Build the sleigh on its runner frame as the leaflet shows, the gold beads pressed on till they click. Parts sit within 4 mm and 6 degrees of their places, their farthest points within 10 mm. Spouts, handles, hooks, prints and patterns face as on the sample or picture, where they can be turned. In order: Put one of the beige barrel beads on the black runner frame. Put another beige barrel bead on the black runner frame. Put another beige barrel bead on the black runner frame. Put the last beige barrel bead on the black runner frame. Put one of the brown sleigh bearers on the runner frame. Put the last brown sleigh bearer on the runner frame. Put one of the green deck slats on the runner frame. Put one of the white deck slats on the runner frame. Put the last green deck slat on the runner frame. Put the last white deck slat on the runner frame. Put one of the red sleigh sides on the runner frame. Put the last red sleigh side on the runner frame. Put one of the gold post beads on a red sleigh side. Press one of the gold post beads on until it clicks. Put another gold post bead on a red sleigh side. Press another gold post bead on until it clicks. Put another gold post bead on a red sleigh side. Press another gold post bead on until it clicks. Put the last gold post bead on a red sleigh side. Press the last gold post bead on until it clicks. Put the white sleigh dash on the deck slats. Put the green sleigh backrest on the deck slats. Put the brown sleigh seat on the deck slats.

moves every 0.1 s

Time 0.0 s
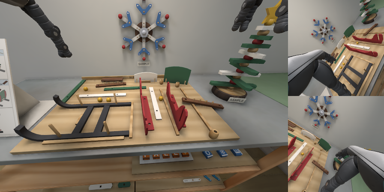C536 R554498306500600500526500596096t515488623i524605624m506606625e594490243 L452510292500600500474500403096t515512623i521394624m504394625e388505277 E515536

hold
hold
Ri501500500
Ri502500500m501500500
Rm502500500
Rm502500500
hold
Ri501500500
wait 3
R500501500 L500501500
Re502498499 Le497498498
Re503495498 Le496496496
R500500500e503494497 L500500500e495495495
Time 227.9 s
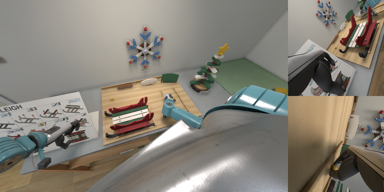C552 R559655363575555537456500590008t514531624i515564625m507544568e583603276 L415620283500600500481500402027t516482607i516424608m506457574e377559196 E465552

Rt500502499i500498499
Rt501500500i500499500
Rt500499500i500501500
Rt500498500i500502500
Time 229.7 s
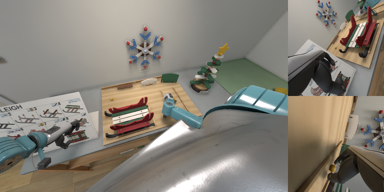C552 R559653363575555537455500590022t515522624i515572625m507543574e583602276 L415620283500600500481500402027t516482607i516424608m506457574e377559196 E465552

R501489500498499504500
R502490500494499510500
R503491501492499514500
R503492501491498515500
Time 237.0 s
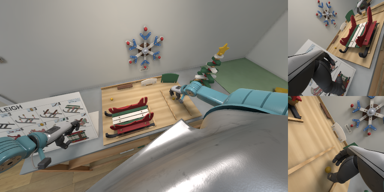C552 R560647364515598509448500586036t515521625i524572625m506572625e607580283 L415620283500600500481500402027t516482607i516424608m506457574e377559196 E465552

R501513502
R500512501t500505500i500497500m500497500
R500511500t500505499i500499500m500499500
R500508500t501508498i500497499m500497499
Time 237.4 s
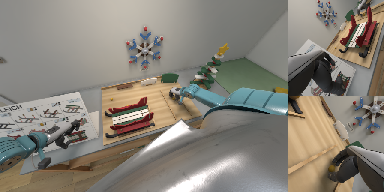C552 R560653364515598509448500586031t515525625i524570625m506570625e606582283 L415620283500600500481500402027t516482607i516424608m506457574e377559196 E465552

R500504500t500501500i500499500m500499500
Rt500503500i500498500m500498500
Rt500504500i500498500m500498500
Rt500503500i500496500m500496500
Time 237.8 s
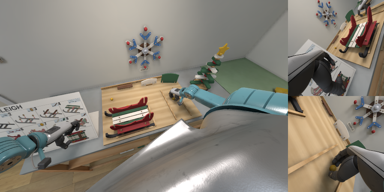C552 R560654364515598509448500586024t515529624i524568625m506568625e605583283 L415620283500600500481500402027t516482607i516424608m506457574e377559196 E465552

Rt500503500i500496500m500495500
Rt500502500i500496500
Rt500503500i500496500m500495500
Rt500498500i500496500m500498500
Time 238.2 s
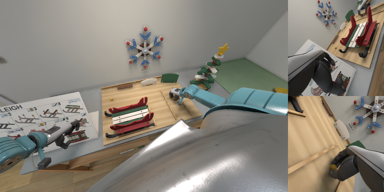C552 R560654364515598509448500586018t515531624i524564625m506564625e605583283 L415620283500600500481500402027t516482607i516424608m506457574e377559196 E465552

Rt500501500i500499500m500500499
Rt500505498i500499499m500499499
Rt501508498m500498499
Ri500498499m500497499
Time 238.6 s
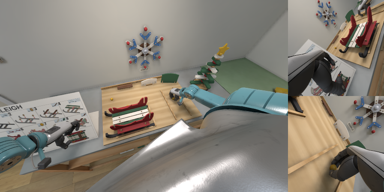C552 R560654364515598509448500586016t515532624i524563625m506563625e605583283 L415620283500600500481500402027t516482607i516424608m506457574e377559196 E465552

Rt500505499
hold
hold
Re498504498
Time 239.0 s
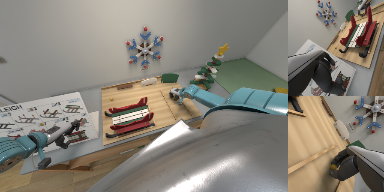C552 R560654364515598509448500586016t515532624i524563625m506563625e605583283 L415620283500600500481500402027t516482607i516424608m506457574e377559196 E465552

Re493511492
Re488518488
Re485520486
R499496502500498500500e488514491
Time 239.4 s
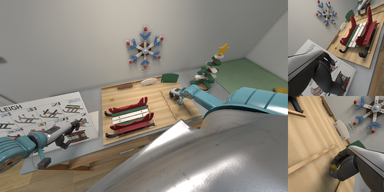C552 R560654364515598509448500586016t515532624i524563625m506563625e601589279 L415620283500600500481500402027t516482607i516424608m506457574e377559196 E465552

R496485505500493500500e500498504
R492475508500487500500e512484516
R489473508500483499500e516476522
R487476506500481499500
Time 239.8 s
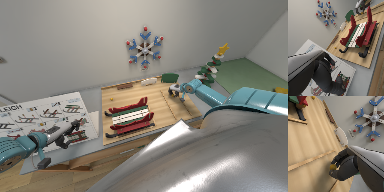C552 R557645367514598512435500576016t515532624i524563625m506563625e604584284 L415620283500600500481500402027t516482607i516424608m506457574e377559195 E465552

R486477503500481500500
R485479499500481500500
R483480495500481500500
R482480492500481500500
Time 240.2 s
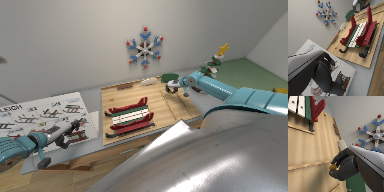C552 R550636367511598516416501554016t515532624i524563625m506563625e608574292 L415620283500600500481500402027t516482607i516424608m506457574e377559196 E465552

R480480488500480500500t502505499i499497500
R479481485500480500500
R478482481500481500500
R477482477500481501500
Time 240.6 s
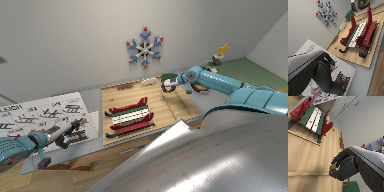C552 R542628362507598518405501531016t516532624i524563626m506563625e610567296 L415620283500600500481500402027t516482607i516424608m506457574e377559196 E465552

R476482474500481501500
R474482470500481500500
R473482466500480500500
R472482463500480500500
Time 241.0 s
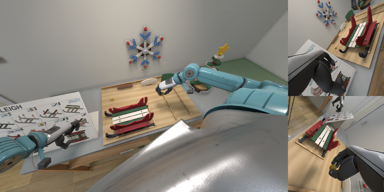C552 R531620350501598520400500503016t516532624i524563626m506563625e610563299 L415620283500600500481500402027t516482607i516424608m506457574e377559196 E465552

R471483460500481500500
R471483458500482500500
R471483457500483501500t499505499
R471486456499483501500e488505514
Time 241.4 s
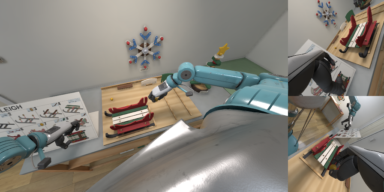C552 R517612330495598520404501472016t516532624i524563626m506563625e608559305 L415620283500600500481500402027t516482607i516424608m506457574e377559196 E465552

R471490455499484500500e483520512
R473499457500485501500e479532506
R476516462500487501500e478538499
R482533470500490500500
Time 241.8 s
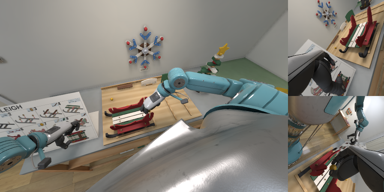C552 R506613312490598518413500451016t515532624i524563626m506563625e600571308 L415620283500600500481500402027t516482607i516424608m506457574e377559196 E465552

R490544483500495500500
R497546494
R500538499
R500526500
